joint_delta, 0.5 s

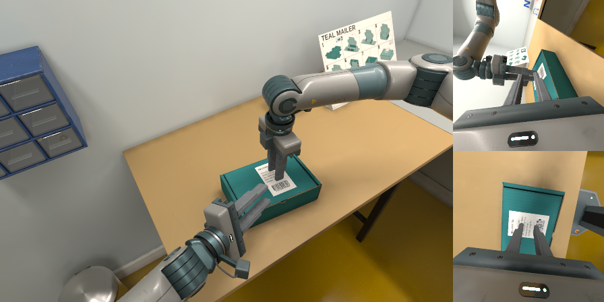R joints 84 12 -87 94 -96 93 -10, 574 32 102, 1 -3 -100, -100 -4 -1, 28. L joints 33 69 -61 138 26 -10 -36, 478 122 158, 49 -84 -20, -41 -2 -91, 30. Torso joints 739. Base. Camera 143 303 692, 68 -20 -71, -34 -94 -6

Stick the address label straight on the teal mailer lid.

R483505489529485491526500 L502502498498501505500500 B500500500
